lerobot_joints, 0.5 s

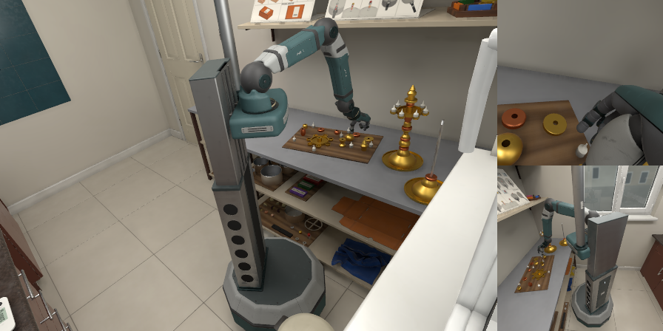R joints -41 69 97 -27 28, 480 409 110, -10 29 -95, 94 33 0, 35, tips 15 12 124, 15 81 125, 7 44 74. Torso joints 810. Base. Camera 244 -1036 865, -21 82 -53, 98 15 -15
{"j1.pos": -41.3, "j2.pos": 69.2, "j3.pos": 97.2, "j4.pos": -27.0, "j5.pos": 28.2, "grip.pos": 37, "thumb_x.pos": 15.1, "thumb_y.pos": 12.4, "thumb_z.pos": 124.4, "index_x.pos": 15.4, "index_y.pos": 81.0, "index_z.pos": 125.2, "middle_x.pos": 6.6, "middle_y.pos": 43.8, "middle_z.pos": 74.1, "t1.pos": 809.8, "forward.pos": 0.0, "left.pos": 0.0, "turn_left.pos": 0.0}

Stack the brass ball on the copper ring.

{"j1.pos": -46.0, "j2.pos": 71.0, "j3.pos": 91.6, "j4.pos": -23.2, "j5.pos": 28.2, "grip.pos": 37, "thumb_x.pos": 15.3, "thumb_y.pos": 12.1, "thumb_z.pos": 124.4, "index_x.pos": 15.4, "index_y.pos": 81.2, "index_z.pos": 125.2, "middle_x.pos": 6.6, "middle_y.pos": 43.9, "middle_z.pos": 74.2, "t1.pos": 809.8, "forward.pos": 0.1, "left.pos": 0.0, "turn_left.pos": 0.0}
